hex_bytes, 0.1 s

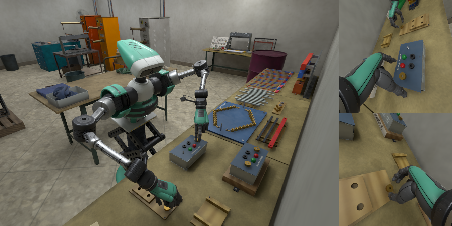R -17 669 482, 0 100 0, 100 0 2, 38, tips 15 21 124, 24 73 126, 6 74 125, -10 40 66, -22 39 60. L 148 598 855, 0 100 -1, 9 1 100, 96, tips 15 12 123, 23 -102 126, 6 -106 126, -10 -40 66, -22 -39 60. Base. Camera 721, -1 48 88, 100 1 0

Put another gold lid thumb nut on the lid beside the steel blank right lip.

8008008678008008009C28008008008008008008008008008008008008008008008008008008008008001DB7FF7BC80A80184D8008008407FF800800800800800800800800800
